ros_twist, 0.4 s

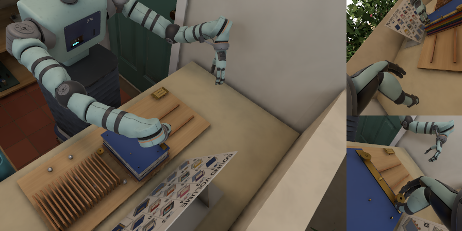R 666 -146 111, 0 0 -100, -4 100 0, 16, tips 13 24 104, 21 55 105, 5 52 105. L 667 228 167, 0 0 -100, -73 68 0, 60, tips 13 -3 104, 18 -76 105, 4 -76 105. Base. Camera 913 -549 858, -30 55 -78, 81 58 10

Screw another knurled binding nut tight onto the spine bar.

right_twist: {linear: {x: 0.001, y: 0.001, z: -0.006}, angular: {x: 0.00, y: 0.00, z: 0.00}}
right_gripper: {position: 0.002}
right_thumb: {thumb_x: 0.000, thumb_y: 0.000, thumb_z: 0.000}
right_index: {index_x: 0.000, index_y: 0.000, index_z: 0.000}
right_middle: {middle_x: 0.000, middle_y: 0.000, middle_z: 0.000}
left_twist: {linear: {x: 0.000, y: 0.000, z: 0.000}, angular: {x: 0.00, y: 0.00, z: 0.00}}
left_gripper: {position: 0.060}
left_thumb: {thumb_x: 0.000, thumb_y: 0.000, thumb_z: 0.000}
left_index: {index_x: 0.000, index_y: 0.000, index_z: 0.000}
left_middle: {middle_x: 0.000, middle_y: 0.000, middle_z: 0.000}
cmd_vel: {linear: {x: 0.000, y: 0.000}, angular: {z: 0.000}}
